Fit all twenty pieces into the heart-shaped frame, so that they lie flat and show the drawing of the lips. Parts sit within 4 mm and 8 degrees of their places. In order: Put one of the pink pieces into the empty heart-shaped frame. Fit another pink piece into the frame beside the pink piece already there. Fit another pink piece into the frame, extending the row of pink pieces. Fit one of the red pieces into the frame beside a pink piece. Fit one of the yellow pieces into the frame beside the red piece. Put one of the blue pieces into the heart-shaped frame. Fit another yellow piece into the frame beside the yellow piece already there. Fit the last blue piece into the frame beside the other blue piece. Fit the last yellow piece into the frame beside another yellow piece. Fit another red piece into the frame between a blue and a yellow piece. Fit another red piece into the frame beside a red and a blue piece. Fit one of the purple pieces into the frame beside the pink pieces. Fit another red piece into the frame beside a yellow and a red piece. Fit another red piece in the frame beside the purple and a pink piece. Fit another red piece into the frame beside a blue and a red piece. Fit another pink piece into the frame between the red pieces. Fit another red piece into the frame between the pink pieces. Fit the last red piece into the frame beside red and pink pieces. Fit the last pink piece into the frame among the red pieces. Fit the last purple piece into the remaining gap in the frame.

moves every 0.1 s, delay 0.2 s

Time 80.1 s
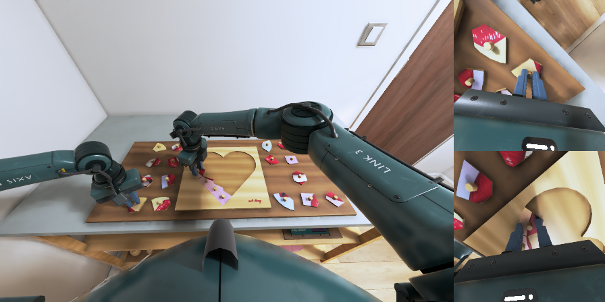C544 R472615343501600500537499593027e537542313 L423616311500600499412500452011e370539263

R500498500 L500498500
R500486500 L500488500
R501474500 L501477501500499500500
R510473505500499500500 L506476505500495500500
R521479511 L512482512500489500500
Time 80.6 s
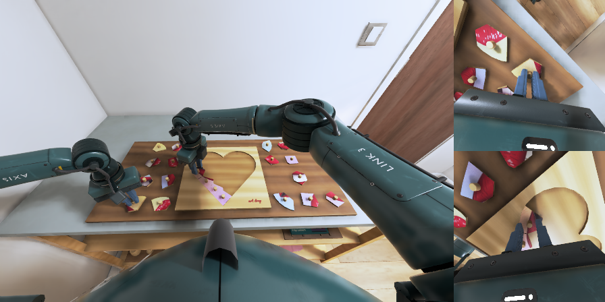C544 R472609343501600500537499593027e539538314 L423611311500600499412500452011e369537262

R533487518500498500500e527488504 L520489520500484500500e511494528
R543494523500497500500 L526494525500480500500e518493535
R549498526 L529498529500479500500
R552500528499498500500 L531499531501479500500
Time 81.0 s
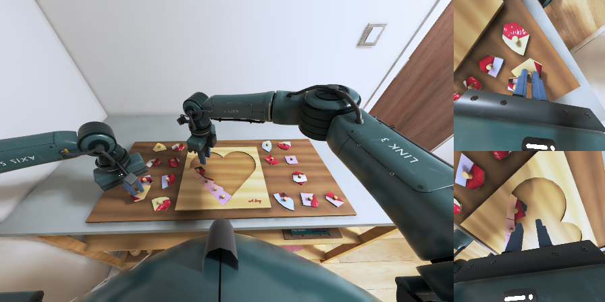C544 R482603349501600501535499594027e546535315 L429606317500600499423500437011e372536268

R553500529500497500500 L532500531501479500500
R553500528500497500500 L531500531500479500500
R553500528500498500500 L531500532500479500500
R553500528500498500500 L532500532501479500500
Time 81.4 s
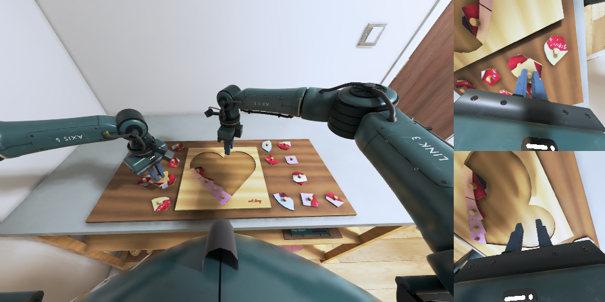C544 R505603361501600500531500595027e561534316 L442606330500600499446499416011e383535285

R553500528500497499500 L532500531501479500500
R552500528500497499500 L531500531501479499500
R548501525500498500500 L528500529501479499500
R542502522500498500500 L524501524500479500500
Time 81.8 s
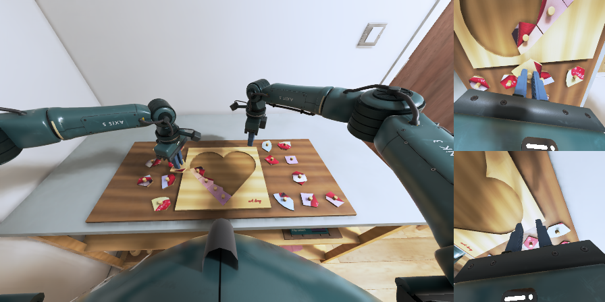C544 R528603373501600500528500596027e572535314 L456606344500600499476499403011e397536298

R531503517500498500500 L519502518500482500500
R521504511500498499500 L513504513501486500500
R512505506 L507505508501491500500
R506506504501499500500 L503505504500496500500
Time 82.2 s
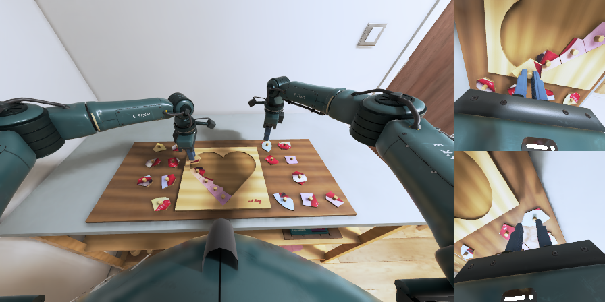C544 R545604382500600499524501597027e574538314 L466607354500600499507499400011e411538306

R502506502 L501506502
R501506500 L500506500
R500505500 L500504500
R500503500 L500502500
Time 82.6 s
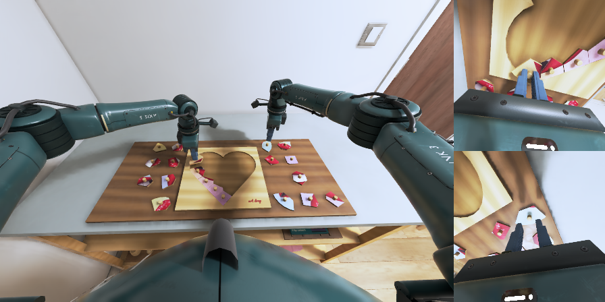C544 R547606383500600500524500597027e573539314 L467609356500600499511499401011e413539307

R499501500 L500501500
hold
hold
R500507500 L500505500
R500514500 L500510500501500500500
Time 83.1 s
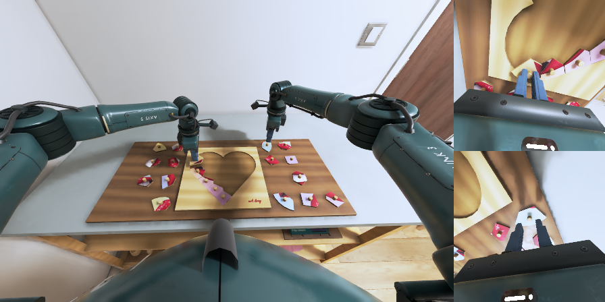C544 R547607383500600500524500597027e573540314 L467610355500600499510499401011e413540307

R500516500 L500512500
R500515500 L500509500
R501512500 L498506498
R501509501 L497503498
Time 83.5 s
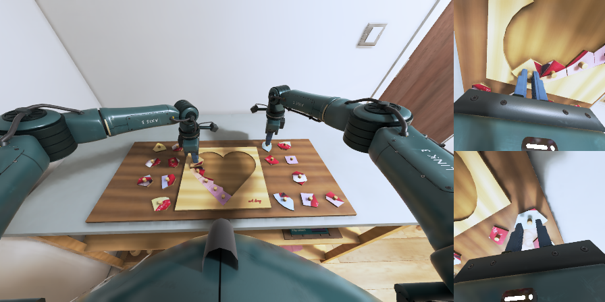C544 R546613383500600500524500597027e572543314 L467614355500600500510500401011e413542307

R500506500 L498502498
hold
R500501500 L500501500
hold
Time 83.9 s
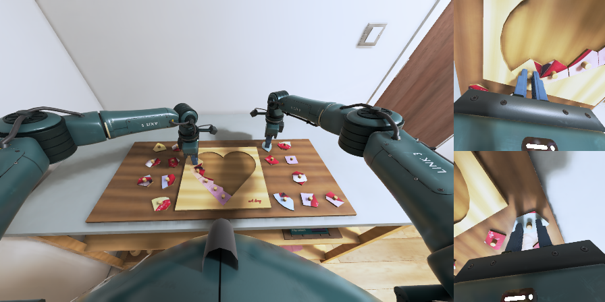C544 R547616383500600500524500597027e571545314 L466615355500600500510500401011e412542306

hold
hold
R500500500500500500473 L500501500500500500516
hold
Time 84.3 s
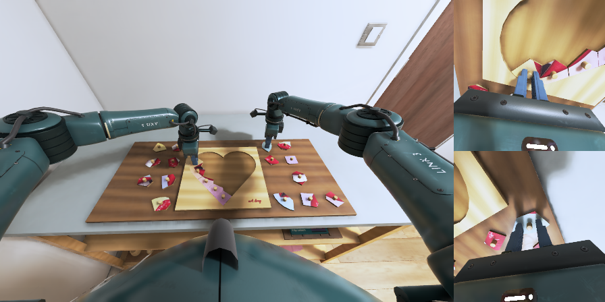C544 R547616383500600500524500597027e571545314 L466615355500600500510500401011e412542306

hold
hold
hold
hold
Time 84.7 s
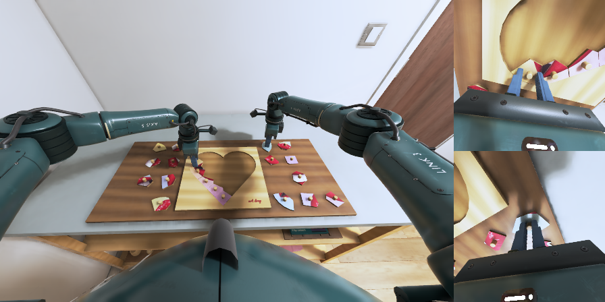C544 R547616383500600500524500597010e571545314 L466616355500600500510500401027e412543306

R500493500 L500492500
R500481500 L500478500e498486500
R496475498500495500500 L494471502500502500500
R490478495500486500500 L486475507500507500500
R483485491499476500500 L476483513500512500500
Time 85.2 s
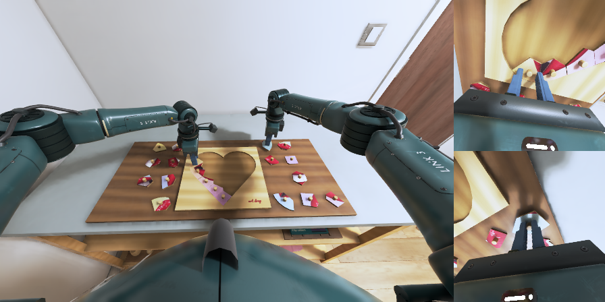C544 R547612383500600500523500597010e573542314 L466610355500600500510500400027e411539306

R476491488500467500500 L467490518500516500500
R471496485500462500500 L460495521500518500500
R469499483500462500500 L455499524500518500500
R467500482500462500500 L453500525500519500500
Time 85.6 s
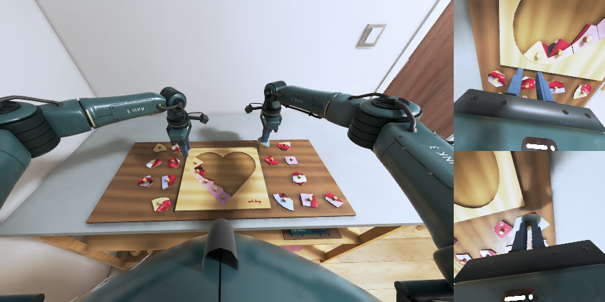C544 R538606379501600500483500599010e574539314 L455604361500600500490500400027e406537304

R467500482500462500500 L453500525500519501500
R468500483499462500500 L456500523500519501500
R472501485499462500500 L461501521500519500500
R477502488500465500500 L468503517500518500500
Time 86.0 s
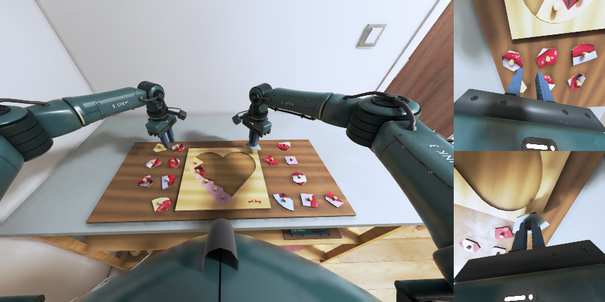C544 R526606372501600500437500578010e572538314 L437604370500600500467500406027e405538303

R484503491500470500500 L477504513500515501500
R489504494500478500500 L485505509501511501500
R494506497500488500500 L492506505501506500500
R497506498 L497507502500503500500
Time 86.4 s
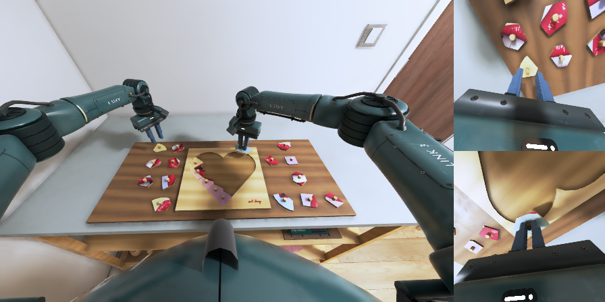C544 R515607366501600500405501532010e568539315 L422605378500600499442499418027e410540305

R500506499500499500500 L499507501
R501505500 L500506500
R501504501 L500504500
L500503500
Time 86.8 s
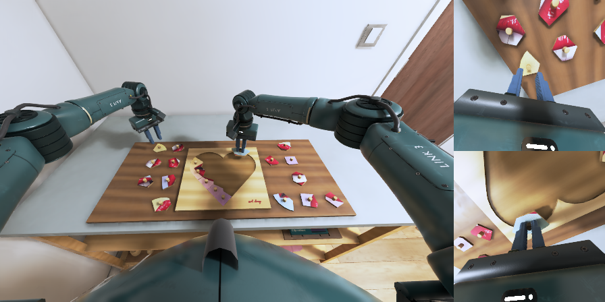C544 R514610365501600500403501525010e567541315 L420608379500600499439500421027e411542306

hold
R500500500
hold
hold
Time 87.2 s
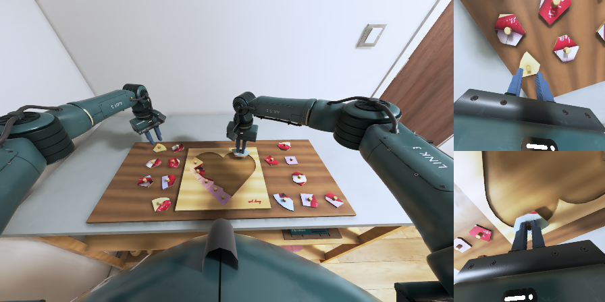C544 R514611366501600500403501526010e567541315 L420609379500600500439500421027e411542306

R500505499 L501506501
R500510499 L501512502
R500511500499500501500 L501516501
R500509500 L500515500
R500506501500500500500 L500512500
R501503502 L500509500
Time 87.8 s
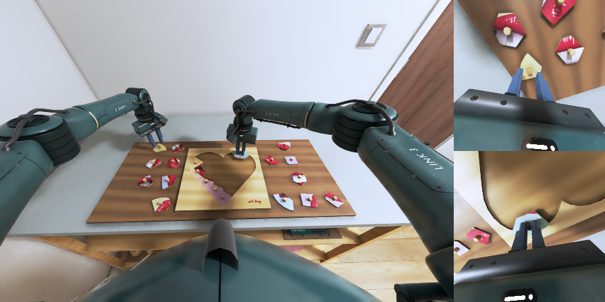C544 R514614365500600499403501526010e567543315 L420613379500600499439500421027e413545306

R500502502 L500506500
R500502501 L500503501
hold
L500500500
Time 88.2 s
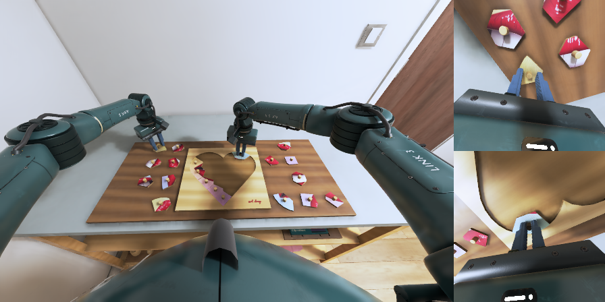C544 R514616366500600499403501526010e566544315 L420617379500600499439500421027e414547307

hold
hold
R500500500500500500516 L500500500500500501473
hold
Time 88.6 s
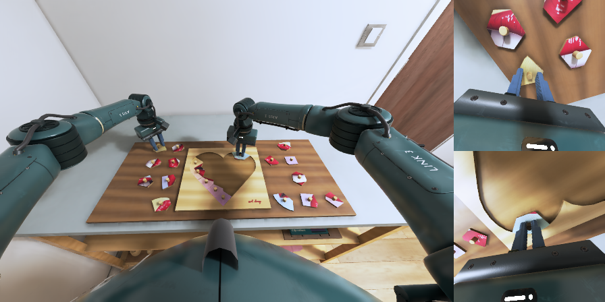C544 R514616366500600499403501526010e566544315 L420618379500600500439500421027e414547307

hold
hold
hold
hold
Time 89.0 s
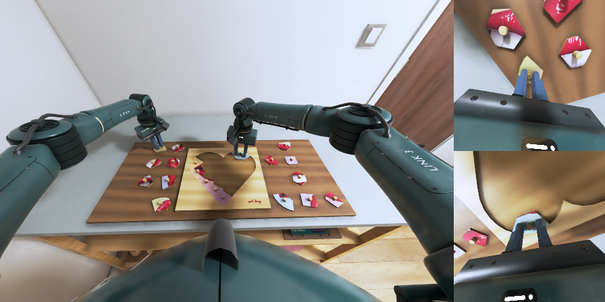C544 R514616366500600499403501526026e566544315 L420618379499600500439499421011e414547307

R500498500 L500498500
R500486500e503489500 L500487500
R501473498500502500500 L501476500500499500500
R505472491500511500500 L508476497500494500500
R511479483500523500500 L517482494500488499500
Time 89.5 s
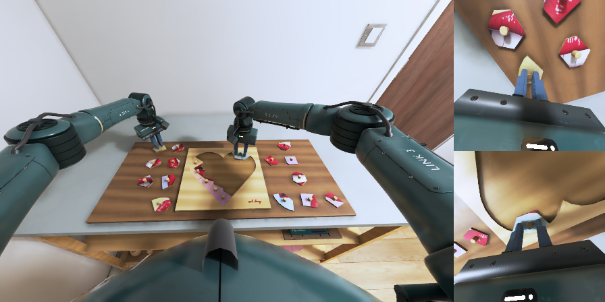C544 R514613366500600499403501526026e567542315 L420615379499600500439499421011e413546306

R518488474500535500500 L528489491500483500500
R523493466500542500500 L536493490500479500500
R526497460500545501500 L542498488500478500500e503492501
R528499458500546501500 L544500488500478499500
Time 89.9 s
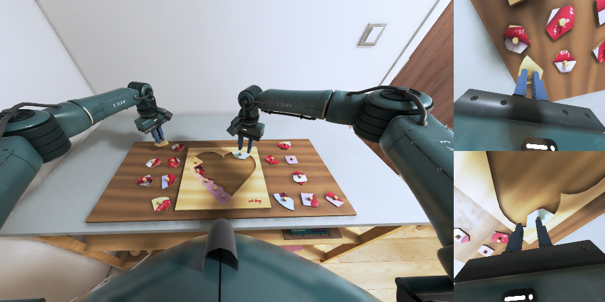C544 R519603359501600500416501555026e577535313 L428606377500600500452500412011e410541305

R529501456499547500500 L546500487500477499500
R529501456499546500500 L546500487500477500500
R529500456499546500500e536494475 L545500487500477500500
R529500457499546500500 L544500487500477499500
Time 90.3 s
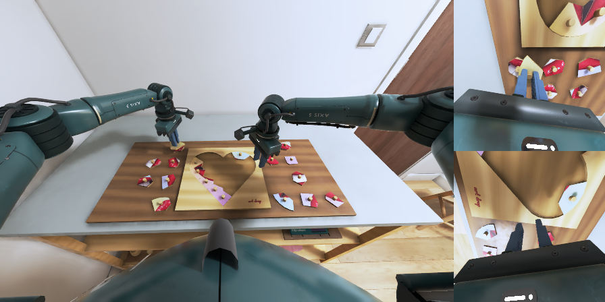C544 R531603341500600501469500595026e595532306 L446606372500600500484500401011e413539307

R526501461499546500500 L540500488500477499500
R522502466499545500500 L535500491500477500500
R517504474499539500500 L527503493500480500500
R512505481499532499500 L519505495500484500500
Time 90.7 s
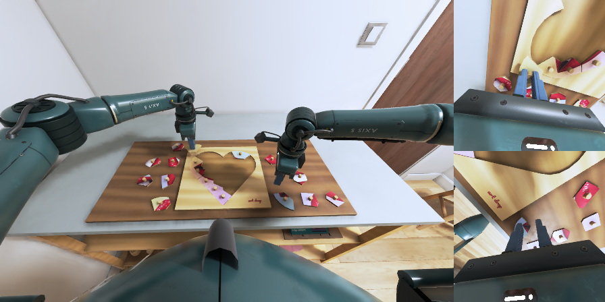C544 R544602321500600500544500590026e613530292 L467606366500600500522500402011e421538310

R507506489499521499500e507500493 L511506497500490499500
R504506495499510500500 L505506498
R501506499 L501506499500499500500
R500506500 L500505500
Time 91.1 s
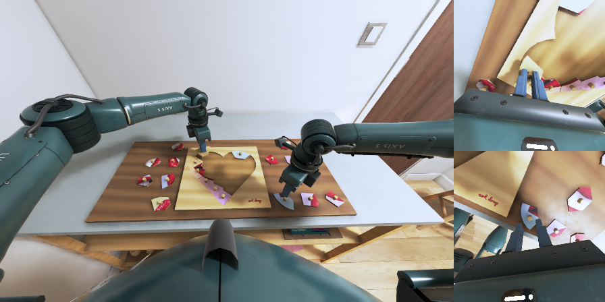C544 R548604314501600500575500567026e616531288 L474607365500600500541500409011e424539310

R500505500 L500504501
R500503500 L500503500
hold
hold
